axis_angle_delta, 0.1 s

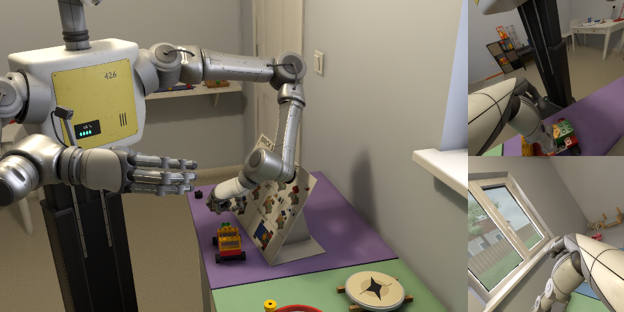R 636 -120 555, 22 94 -25, 97 -18 17, 104, tips 9 -10 133, 25 112 135, 7 113 135, -11 113 131. L 273 292 144, -27 17 -95, 58 81 -2, 22, tips 15 -24 122, 18 -78 123, 7 -47 78, -11 -43 69. Base. Camera 1247 -519 879, -69 60 -40, 67 74 -4

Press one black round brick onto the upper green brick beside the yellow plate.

right position: 0.0 0.0 0.0; rotation: -0.33 -0.91 -0.26 0.1
left position: -0.5 3.3 4.0; rotation: -0.16 -0.30 -0.94 4.3; gripper: 2.2; thumb: 0.0 0.0 0.0; index: -0.1 0.0 0.0; middle: 0.0 0.0 0.2; ring: 0.0 0.0 0.2
base: 0.0 0.0 0.0
